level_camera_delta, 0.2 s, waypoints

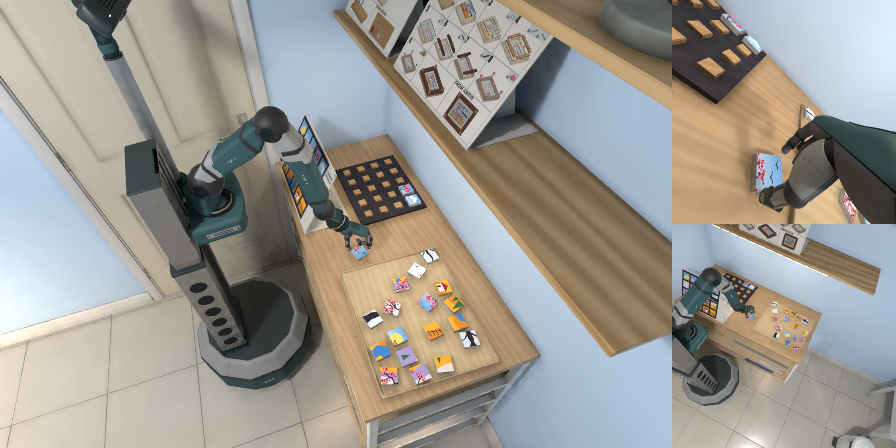R 17 1186 900, 1 99 -12, 100 0 4, 38, tips 15 11 125, 15 83 125, 6 44 74. Base. Camera 1227, -4 76 65, 100 6 0

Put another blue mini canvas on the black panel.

R500500498527539496501t500499500i499500500m500500500 B500500500
